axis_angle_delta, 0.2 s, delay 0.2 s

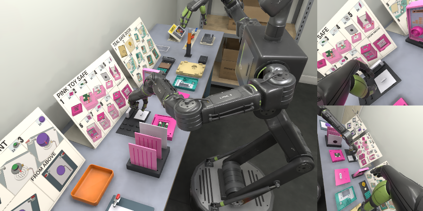R 301 -306 382, 0 1 -100, 92 39 1, 96, tips 15 -12 123, 21 106 124, 4 106 125, -13 107 122, -28 104 102. L 558 3 79, -2 1 -100, -94 35 2, 21, tips 15 -29 124, 24 -65 126, 6 -65 125, -10 -40 66, -21 -39 60. Base. Camera 396 938 880, 5 -77 -64, -100 -7 -1

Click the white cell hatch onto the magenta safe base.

right position: 0.0 0.0 0.0
left position: 0.3 -0.1 -1.1; rotation: -0.01 -0.11 0.99 5.1; thumb: 0.0 0.1 0.0; index: 0.0 0.0 0.0; middle: 0.0 0.0 0.0; ring: 0.0 0.0 0.0; little: 0.0 0.0 0.0
base: 0.0 0.0 0.0
